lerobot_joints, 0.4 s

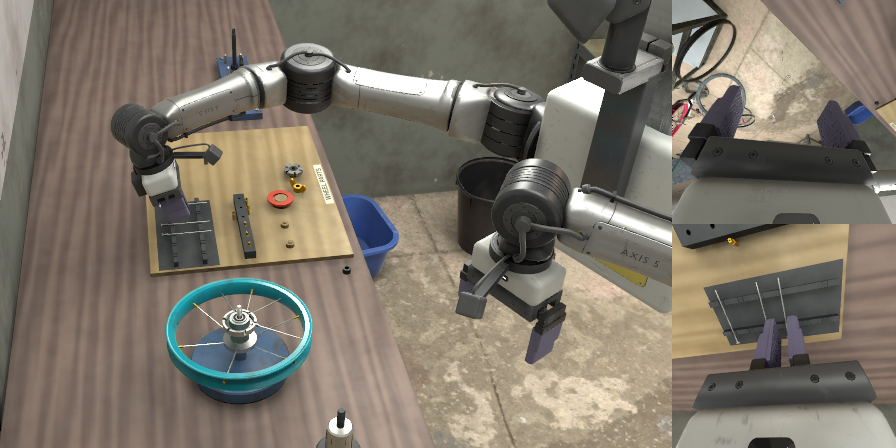R joints 97 59 -102 59 -76 103 -152, 540 -547 928, -26 13 -96, 47 88 0, 12. L joints 122 32 -98 94 118 -97 62, 500 136 1140, 0 0 -100, 0 -100 0, 94. Torso joints 224. Base. Camera 1157 561 1830, -54 -60 -60, -77 64 5
{"right_j1.pos": 97.5, "right_j2.pos": 58.7, "right_j3.pos": -101.6, "right_j4.pos": 59.0, "right_j5.pos": -76.2, "right_j6.pos": 102.6, "right_j7.pos": -151.5, "right_grip.pos": 13, "left_j1.pos": 122.3, "left_j2.pos": 32.0, "left_j3.pos": -98.1, "left_j4.pos": 94.1, "left_j5.pos": 117.9, "left_j6.pos": -97.3, "left_j7.pos": 62.0, "left_grip.pos": 100, "t1.pos": 223.7, "forward.pos": 0.0, "left.pos": 0.0, "turn_left.pos": 0.0}

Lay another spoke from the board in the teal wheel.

{"right_j1.pos": 97.0, "right_j2.pos": 59.2, "right_j3.pos": -101.6, "right_j4.pos": 60.2, "right_j5.pos": -76.2, "right_j6.pos": 101.9, "right_j7.pos": -150.9, "right_grip.pos": 14, "left_j1.pos": 122.3, "left_j2.pos": 32.0, "left_j3.pos": -98.1, "left_j4.pos": 94.2, "left_j5.pos": 117.9, "left_j6.pos": -97.3, "left_j7.pos": 62.1, "left_grip.pos": 100, "t1.pos": 223.7, "forward.pos": 0.0, "left.pos": 0.0, "turn_left.pos": 0.0}
